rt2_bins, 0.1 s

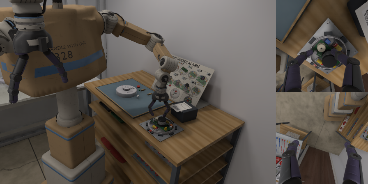R 291 -288 464, 0 0 -100, 0 100 0, 126, tips 0 -74 146, 0 74 147. L 333 354 63, 1 0 -100, 90 43 1, 49, tips 0 33 146, 0 -33 146. Base. Camera 761 -565 707, -47 76 -45, 83 55 5

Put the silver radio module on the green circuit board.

0 128 128 128 128 128 128 0 128 128 128 128 128 128 123 132 136 128 127 136 156 128 128 128 128 128 128 128 128 128
